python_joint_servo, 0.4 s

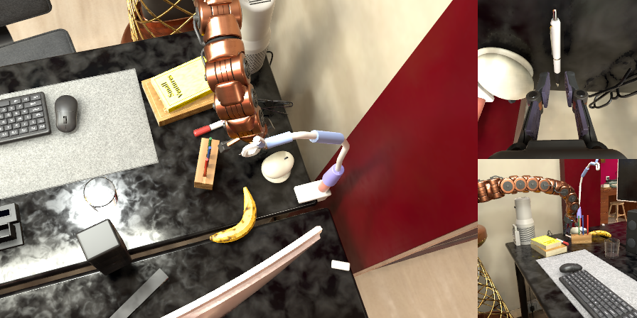R joints 5 27 0 6 23 27 -109, 743 55 39, -7 39 -92, -99 -15 1, 22. Torso joints 591. Camera 1203 -280 1309, -31 18 -93, 28 96 9
arm.servo_j([0.093, 0.474, 0.000, 0.103, 0.396, 0.477, -1.895])
arm.gripper.move(0.022)
torso.move(0.591)

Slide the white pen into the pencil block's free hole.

arm.servo_j([0.097, 0.481, -0.002, 0.109, 0.399, 0.459, -1.908])
arm.gripper.move(0.001)
